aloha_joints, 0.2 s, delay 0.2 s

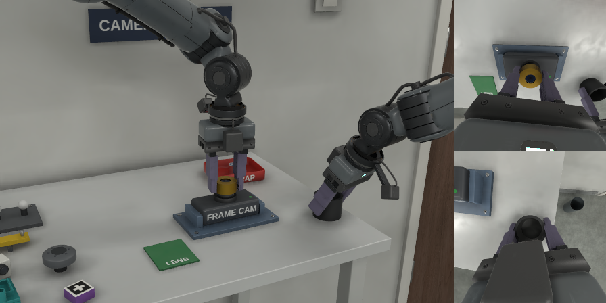R joints -29 8 -14 93 0 -33 0, 295 -172 828, 48 14 -87, 28 -96 0, 55. L joints 45 10 -92 68 -62 -36 -49, 364 18 874, 0 0 -100, -16 -99 0, 42. Torso joints 669. Base. Camera -474 452 1270, 84 -44 -33, -46 -89 2
[0.791, 0.170, -1.598, 1.193, -1.074, -0.635, -0.860, 0.44, -0.513, 0.133, -0.236, 1.619, -0.007, -0.568, -0.008, 0.58, 0.669, 0.000, 0.000, 0.000]

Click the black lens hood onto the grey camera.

[0.795, 0.171, -1.598, 1.201, -1.082, -0.636, -0.860, 0.67, -0.512, 0.133, -0.236, 1.618, -0.007, -0.568, -0.008, 0.48, 0.669, 0.000, 0.000, 0.000]
